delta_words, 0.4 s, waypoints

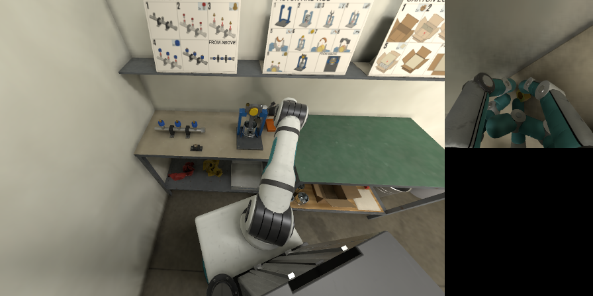R 245 746 894, -45 63 63, -18 63 -76, 22, tips 0 -20 146, 14 -5 149, -13 -17 93, -10 12 150, -19 -6 147. Base. Camera 772, 0 80 60, 100 0 0

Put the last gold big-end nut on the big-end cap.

R right 31 up 28 near 41 ccw 2 close 15i494503497m500500501r505496497l500500500 B500500500
